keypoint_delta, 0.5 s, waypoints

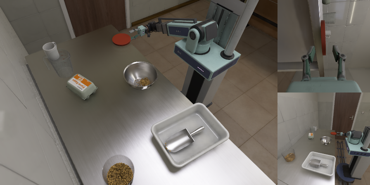R -71 983 1359, -82 0 -58, 0 -100 0, 55. Base. Camera 990, 0 79 61, 100 0 0

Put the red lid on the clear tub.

R495499495499461501499541501 B500500500
